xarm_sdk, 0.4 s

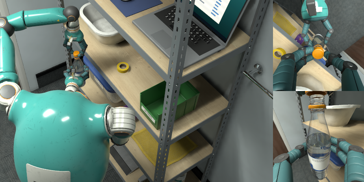R 440 71 979, 98 12 -18, 12 -99 2, 50, tips 0 -33 145, 12 35 146, -12 34 146. L 443 72 1092, 0 0 -100, 4 100 0, 24, tips 0 21 145, 12 -20 146, -12 -19 146. Camera -873 -434 2446, 64 10 -76, 18 -98 3
right.set_servo_cartesian([439.9, 71.2, 979.0, 175.2, -79.3, 11.8])
right.set_gripper_position(337)
right.move_thumb(0.0, -32.7, 144.8)
right.move_index(11.5, 34.7, 146.3)
right.move_middle(-11.5, 34.2, 146.4)
left.set_servo_cartesian([443.1, 72.1, 1092.2, -179.9, 0.1, 177.4])
left.set_gripper_position(159)
left.move_thumb(0.0, 21.1, 145.0)
left.move_index(11.5, -19.6, 146.2)
left.move_middle(-11.5, -19.3, 146.3)

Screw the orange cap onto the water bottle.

right.set_servo_cartesian([439.7, 71.2, 979.7, 175.1, -79.3, 11.8])
right.set_gripper_position(237)
right.move_thumb(0.0, -9.5, 138.1)
right.move_index(11.5, 16.1, 142.6)
right.move_middle(-11.5, 15.5, 142.6)
left.set_servo_cartesian([442.9, 71.9, 1086.9, -179.8, 0.1, 177.4])
left.set_gripper_position(59)
left.move_thumb(0.0, 11.7, 141.9)
left.move_index(11.5, -13.0, 144.0)
left.move_middle(-11.5, -12.8, 144.1)
